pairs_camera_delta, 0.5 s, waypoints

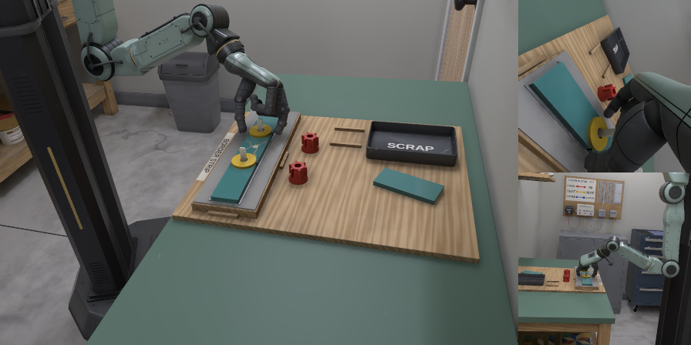R 4 -105 1017, -4 99 14, 96 8 -27, 43, tips 19 14 148, 20 98 150, 8 52 90, -13 48 79. Camera 555, -7 -82 -57

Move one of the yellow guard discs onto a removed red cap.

position x=+0 y=+2 z=+2 rotation rx=+0.0 ry=+0.4 rz=+0.3 grip=-1 thumb thumb_x=+0 thumb_y=+2 thumb_z=+0 index index_x=+0 index_y=-2 index_z=+0 middle middle_x=+0 middle_y=+0 middle_z=+0 ring ring_x=+0 ring_y=+0 ring_z=+0
